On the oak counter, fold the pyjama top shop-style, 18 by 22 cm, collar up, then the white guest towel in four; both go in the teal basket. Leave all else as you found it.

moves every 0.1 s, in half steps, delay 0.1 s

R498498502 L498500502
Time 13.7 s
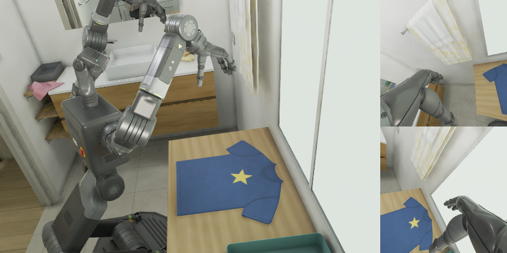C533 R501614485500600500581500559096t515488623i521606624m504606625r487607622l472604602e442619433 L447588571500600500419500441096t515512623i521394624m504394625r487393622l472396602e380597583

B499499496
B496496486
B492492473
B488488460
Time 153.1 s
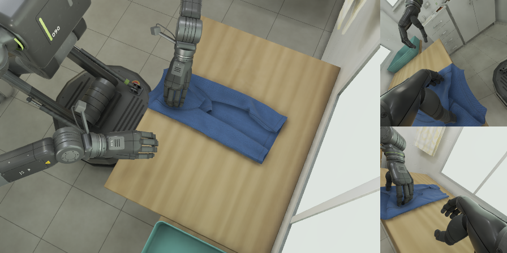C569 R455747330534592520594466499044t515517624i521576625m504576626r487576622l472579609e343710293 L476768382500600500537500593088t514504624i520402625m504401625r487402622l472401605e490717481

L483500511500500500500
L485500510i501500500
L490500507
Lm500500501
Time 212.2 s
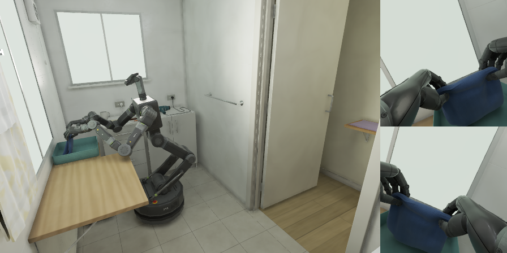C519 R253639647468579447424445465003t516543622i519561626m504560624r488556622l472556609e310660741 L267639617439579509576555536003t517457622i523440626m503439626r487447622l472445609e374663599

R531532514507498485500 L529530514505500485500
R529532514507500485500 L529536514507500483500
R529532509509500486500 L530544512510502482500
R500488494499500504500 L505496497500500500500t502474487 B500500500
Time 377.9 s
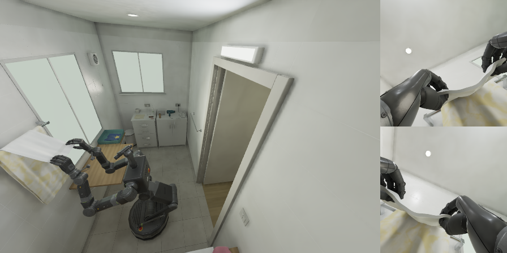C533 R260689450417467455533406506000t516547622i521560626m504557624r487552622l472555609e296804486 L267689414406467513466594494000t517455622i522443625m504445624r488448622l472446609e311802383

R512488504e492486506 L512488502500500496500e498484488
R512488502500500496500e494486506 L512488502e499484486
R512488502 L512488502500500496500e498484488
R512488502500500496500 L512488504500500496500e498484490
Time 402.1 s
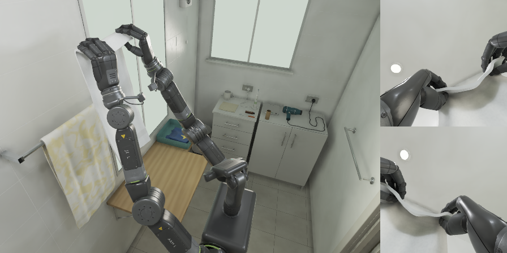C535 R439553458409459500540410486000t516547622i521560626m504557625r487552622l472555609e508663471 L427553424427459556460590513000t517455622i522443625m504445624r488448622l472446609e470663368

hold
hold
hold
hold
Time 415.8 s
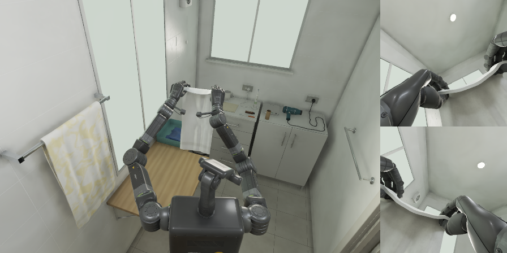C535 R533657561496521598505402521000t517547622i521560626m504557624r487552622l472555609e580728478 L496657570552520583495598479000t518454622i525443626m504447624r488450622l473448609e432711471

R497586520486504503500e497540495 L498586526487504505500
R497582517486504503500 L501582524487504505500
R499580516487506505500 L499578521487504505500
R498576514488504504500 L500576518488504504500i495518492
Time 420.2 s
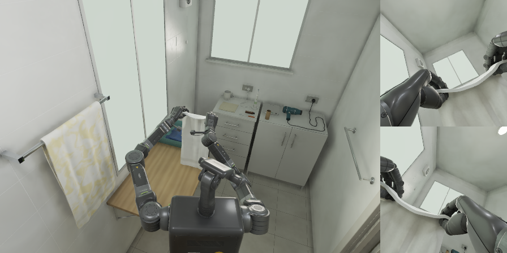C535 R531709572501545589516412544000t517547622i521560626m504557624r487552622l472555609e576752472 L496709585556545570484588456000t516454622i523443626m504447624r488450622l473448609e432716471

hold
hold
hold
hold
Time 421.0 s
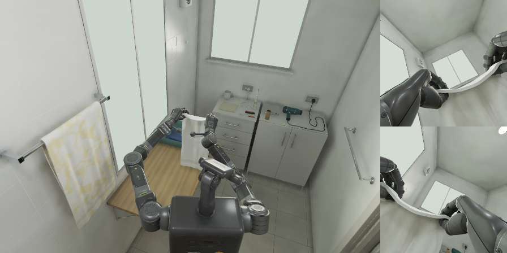C535 R531712570500546589516412545000t517547622i521560626m504557624r487552622l472555609e576754471 L495712583556546569484588455000t516454622i523443626m504447624r488450622l473448609e430718471

R501530475 L498532474496500502500
R497532472496500502500 L499532471
R496536471e508528485 L495534469498500501500
R492536466498500501500e506526486 L493538465496500502500
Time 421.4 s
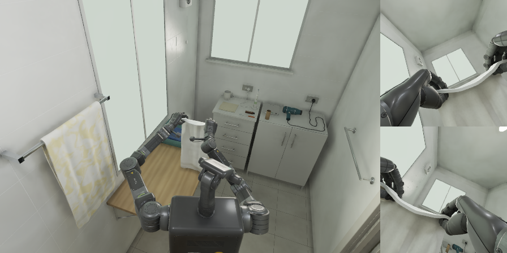C535 R530719565500548588517413547000t517547622i521560626m504557624r487552622l472555609e577760468 L495719578555547569484587453000t516454622i523443626m504447624r488450622l473448609e425726468

R491538464496500502500 L491538464
R489540461 L489540461496502502500
R488544459496500502500 L489544456
R486546455496500502500 L488544454496500502500
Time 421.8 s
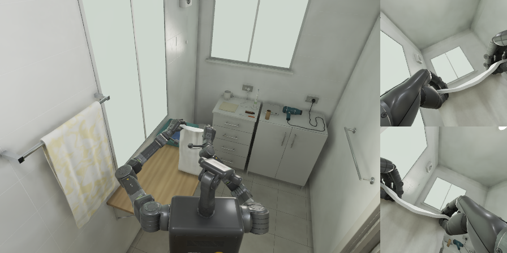C535 R528728558500549587517414548000t517547622i521560626m504557624r487552622l472555609e578767464 L492728571555550567482585451000t516454622i523443626m504447624r488450622l473448609e420735464

R486548451496500502500 L486550451
R484550447496500502500 L487550448496500502500
R483552446496500502500e500536469 L485554445496500502500
R483552444496500500500 L484552443496500502500
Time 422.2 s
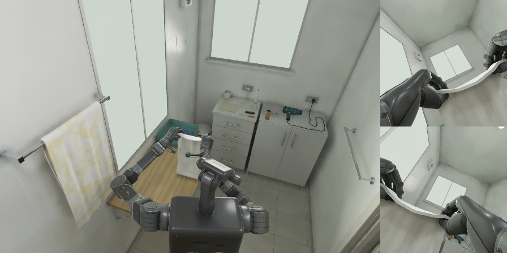C535 R524738548499551586518416551000t516547622i521560626m504557624r487552622l472555609e577775458 L488738561554552566482584449000t516454622i523443626m504447624r488450622l473448609e414747456

R483556441496500500500 L483556439496502502500
R482558438496500502500 L482556438496502502500
R481560436496500502500 L481558436496500500500
R481558436496500502500e497534459 L482560435496500500500
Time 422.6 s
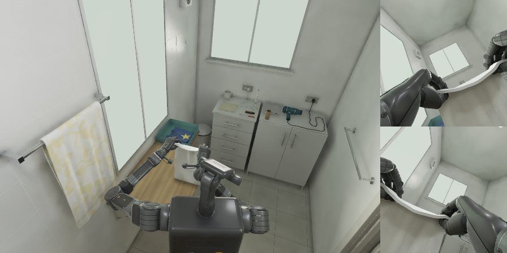C535 R520751536499554584519417553000t516547622i521560626m504557624r487552622l472555609e577783450 L484750549554554565481583447000t516454622i523443626m504447624r488450622l473448609e408757445

R481558436495500503500e499532458 L481562436496500502500
R481560436e497530454 L481560436496500502500
R480562434496500500500e495530451 L481560436495500503500
R480562434496500500500e495528451 L481560436
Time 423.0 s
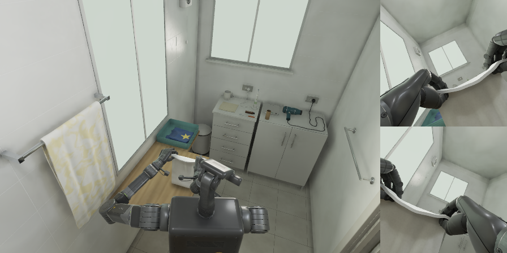C535 R515763523498556583520419555000t516547622i521560626m504557624r487552622l472555609e577791440 L479764536553556563480581444000t516454622i523443626m504447624r488450622l473448609e404765431

R482560438495500503500e494526454 L482560438496502502500
R480562438495500503500e496524453 L482562438496502502500
R481562440e497520454 L483560439496500502500
R482562442496500500500e495518455 L483560441496500500500
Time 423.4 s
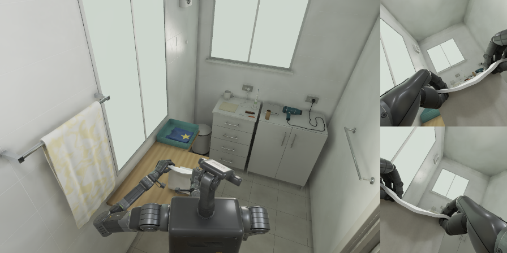C535 R510777509497559581521421558000t516547622i521560626m504557624r487552622l472555609e576796430 L474777523553559562479579443000t516454622i523443626m504447624r488450622l473448609e401770417

R483560444494500501500e496516457 L484560443494500501500
R483560446 L483560446
R483560446496500502500 L482560446496500502500
R483560446496500502500 L483562448496500502500
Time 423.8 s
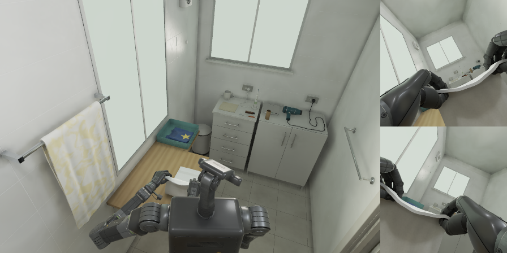C535 R506790498497561579521423560000t516547622i521560626m504557624r487552622l472555609e576800421 L470790511552561560479577440000t516454622i523443626m504447624r488450622l473448609e400772403

R483558448496500502500 L484558447496500502500
R484556452496500502500 L485556449496500502500
R484554452496500502500e493506472 L484554452495500503500
R485552454496500500500e492504475 L486552455
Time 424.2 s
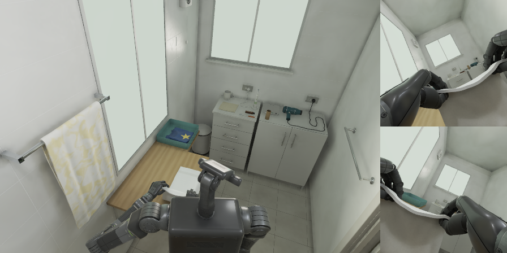C535 R502802487496563578522425562000t516547622i521560626m504557624r487552622l472555609e575802412 L466802499551563559478575438000t516454622i523443626m504447624r488450622l473448609e400773392

R485550454496500500500e490504471 L486550455496502500500
R486548455496500502500e487504471 L486548455
R485544458496500502500e487504475 L485544458496500502500
R486542460496500502500e490500489 L488542459
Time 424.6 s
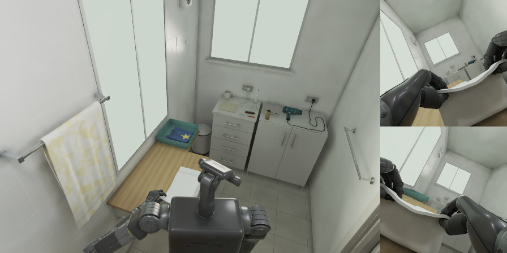C535 R499813477496564577523426563000t516547622i521560626m504557624r487552622l472555609e573803407 L463813490551564557477574437000t516454622i523443626m504447624r488450622l473448609e401772385

R489538461496500502500e491498505 L488538463496500502500
R491536464496500502500e491498513 L489536465
R490534467496500500500e488498513 L488534468496500502500
R489530470e486500503 L489532470e506500477
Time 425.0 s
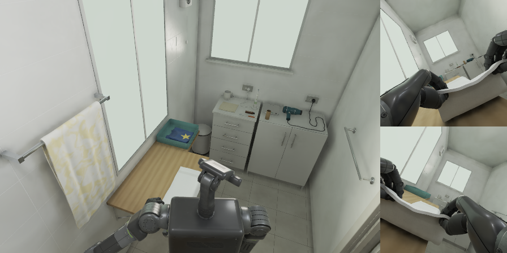C535 R496821468495566575523427565000t516547622i521560626m504557624r487552622l472555609e572803406 L460821481551566556477573435000t516454622i523443626m504447624r488450622l473448609e401771379

R489530470496500500500e485500501 L491530469
R492528471e486498507 L492528471497500499500
R494522474e487496514 L494522474
R494520479498500501500e487496514 L494520479496500502500
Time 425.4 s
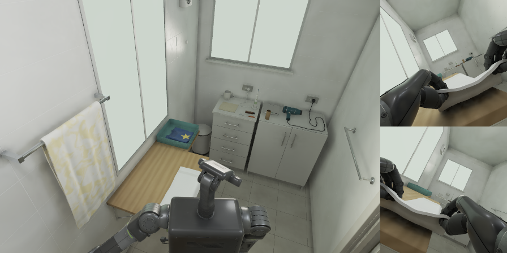C535 R494827462495567574523428566000t517547622i521560626m504557624r487552622l472555609e569803407 L457827475551567555477572434000t516454622i523443626m504447624r488450622l473448609e403771375

R496512488e489498510 L495514487
hold
hold
hold
hold
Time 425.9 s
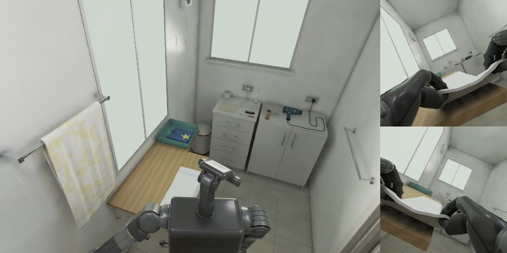C535 R493829459495567574524429566000t517547622i521560626m504557624r487552622l472555609e567802410 L456829472550568554476571434000t516454622i523443626m504447624r488450622l473448609e403771373

R501500502 L502498504
R502502504 L501498506
R501502506 L501500506
hold
L502500504
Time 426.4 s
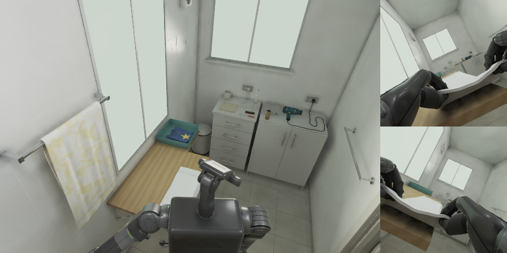C535 R493829460495567574524429566000t517547622i521560626m504557624r487552622l472555609e567802410 L456829473550568554476571434000t516454622i523443626m504447624r488450622l473448609e403771374

hold
hold
R499504494498500501500 L499504494
R497510486 L498508487
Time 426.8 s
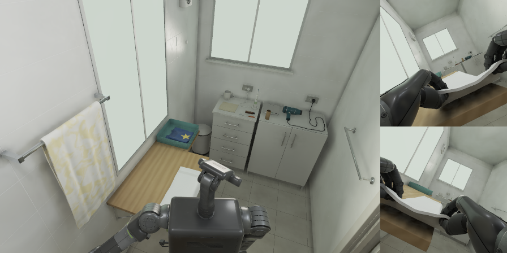C535 R493830460495567574524429566000t517547622i521560626m504557624r487552622l472555609e567802410 L456830473550568554476571434000t516454622i523443626m504447624r488450622l473448609e403771374

R495512482498500501500 L498510483498500501500
R496510484498500501500e489498501 L499510485
R496508488e489496510 L498508487497500499500
R498506492498500501500e490498512 L497506490
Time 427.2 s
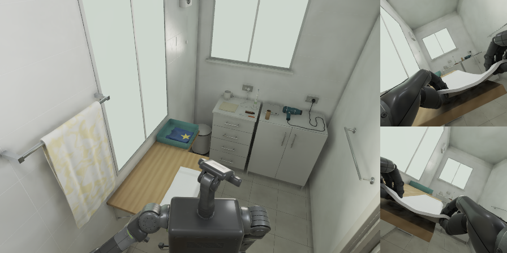C535 R491832456495568573524430567000t517547622i521560626m504557624r487552622l472555609e566802408 L455832469550568554476570433000t516454622i523443626m504447624r488450622l473448609e403770372

R500504496t501516492i499484494m500495498r500502500l500501500 L498504492498500501500t501483492i497514494m500503499r500498500l499498500
R501500497496500500500t500500499i499493498m500499500r500505500l500505500 L499500494t500498499i498506498m500499501r500494500l500495500
Rt499488502i500500499m500503501r500508500l500506500 L499498494498500501500t499511502i499498500m500493502r500493500l500493500
R502498499t498488502i500499499r500505500l500505500 L500498496i499500499m500495501r500494500l500494500
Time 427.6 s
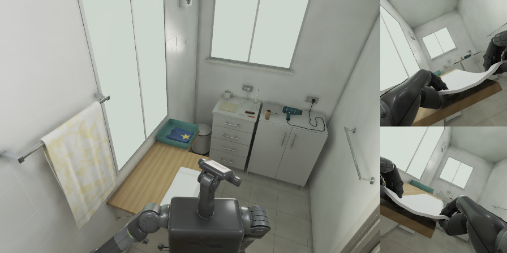C535 R491833455495569572524431568000t516545622i521560626m504557625r487556622l472558609e565802410 L455833467550569553476569432000t516456622i522442626m504446624r488446622l473445609e403770371

Rt499484503i500504500m500507501r500506500l500507500 L501498497498500501500t499515502i499495499m500491501r500492500l500494500
R504498500t499493501i500503500m500503500r500503500l500504500 L499498498498500501500t500506501i500498500m500497500r500496500
R504498500t500494500i500506500m500506500r500506500l500506500 L499498498t500507500i500493500m500494500r500493500l500492500
R504498500t500500499i500502500m500501500r500502500l500502500 L499498498498500501500t500501500i500498500m500498500r500497500l500496500
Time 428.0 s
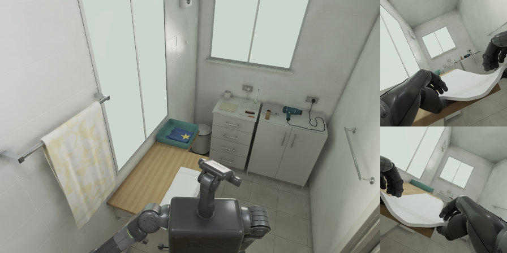C535 R491833454495570572524431568017t515530625i521562625m504562625r487562622l472565609e565802409 L454833466549570552476569431016t515469625i521439625m504438625r488439622l473438609e402769370

R504498498t500495500i500506500m500506500r500506500l500506500 L499498498498500501500t500506500i500493500m500494500r500493500l500493500
R506498499498500501500t500498500i500503500m500502500r500503500l500503500 L498498496t500502500i500498500m500498500r500497500l500498500
Rt500494500i500506500m500506500r500506500l500506500 L498498496498500501500t500506500i500494500m500494500r500494500l500494500
R505498502t500498500i500502500m500502500r500502500l500502500 L500496496496500502500t500502500i500498500m500498500r500498500l500498500
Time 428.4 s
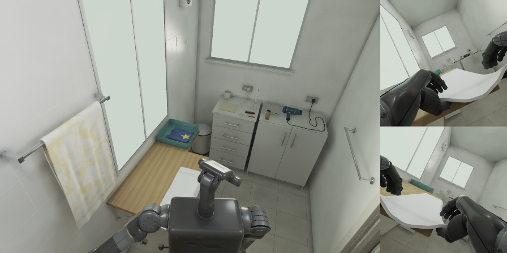C535 R492832454494570571524432569025t515527624i521567625m504567625r487568622l472570609e566802409 L454832465549570551475568431025t515473624i521433625m504433625r488432622l472431609e402768370

R509498500498500501500t500496500i500504500m500504500r500504500l500504500 L496496493t500505500i500496500m500496500r500496500l500495500
R513498500 L494496488496498502500t500502500m500498500r500498500l500498500
R519498502498500501500t500497500i500503500m500503500r500503500l500503500 L491496482496498502500t500503500i500497500m500497500r500497500l500497500
R524496503498498501500t500497500i500502500m500502500r500502500e524502494 L488496477495496503500l500498500
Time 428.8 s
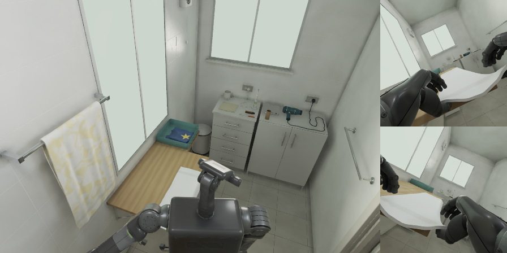C535 R493832453494571571525432570034t515523624i521572625m504571625r487572622l472574609e568802409 L452832463548572550475566429033t515477624i521429625m504429625r488428622l472426609e401766368

R528496506i500502500m500502500r500502500l500502500e532502493 L485494474496494505500t500503500i500497500m500497500r500498500l500497500
R533496508497498499500t501497500i500502500m500502500r500502500l500502500e537502488 L485494471496494505500r500498500
R536496509496498500500i500502500m500502500r500502500 L486494473497494504500t500503500i500498500m500498500r500498500l500498500
R537496510t500497500i500502500m500503500r500502500l501502500 L489494479497492504500i500498500m500498500r500498500l500498500
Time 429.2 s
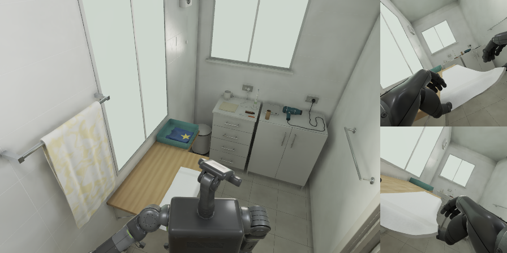C535 R499832454493572569524434571040t515519624i521574625m504574625r487575622l472577609e574803408 L449831457544575550476563426039t514480624i521426625m504426625r488426622l472424609e400761363

R538496512498496501500m500502500r500502500 L493494486497492504500t501502500r500498500l500498500
R539494514499496498500t500498500i500502500m500502500r500502500l500503500 L497490490497492504500t501502500i500498500m500498500r500498500l500498500
R540490520499496498500 L501486497500490504500t500502500r500498500l500498500
R542486530499496498500t500498500i500502500m500502500r500502500l500502500 L505478504500490504500t500503500i500498500m500498500r500498500l500498500
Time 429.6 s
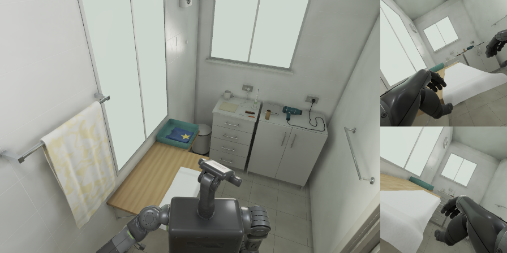C535 R507831456492573568521435573045t515517624i521576625m504577625r487577622l473579610e583802409 L447830454539577551479561424044t515482624i521424625m504424625r488423622l472421609e402759357

R546480542500496496500 L505470509501490506500t500502500i500498500r500498500
R548476550500496496500t500498500i500502500m500502500r500502500l500502500e551484534 L506464512501488506500t500502500i500498500m500498500r500498500l500498500
R551472557499496494500e556478539 L510458515503486505500
R555468559499496494500e559474537 L512454519503486505500i500499500
